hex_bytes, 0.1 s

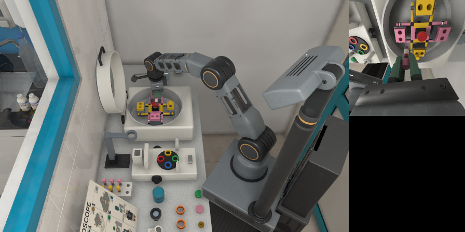R -89 974 1014, 1 100 -1, -18 1 98, 15. Base. Camera 1228, 0 75 67, 100 0 0

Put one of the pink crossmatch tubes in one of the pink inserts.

7C49598037F87FC80FE01800800800
